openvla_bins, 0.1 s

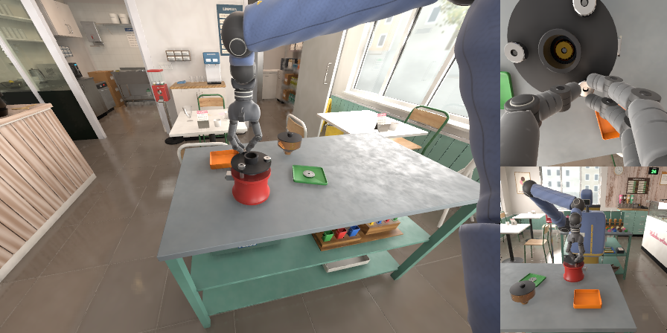R -21 -77 652, 0 82 57, -99 -8 11, 6, tips 0 -15 176, 15 13 178, -15 13 177. Camera 1336, 0 -82 -57

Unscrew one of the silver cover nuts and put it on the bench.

128 128 128 128 97 106 0 128 128 128 128 128 128 128 128 128
